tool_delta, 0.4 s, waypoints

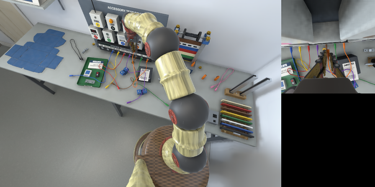R -45 717 725, 7 98 18, 94 0 -34, 11. Base. Camera 909, 0 90 43, 100 0 0

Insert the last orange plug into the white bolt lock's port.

R504502500500499498489 B500500500
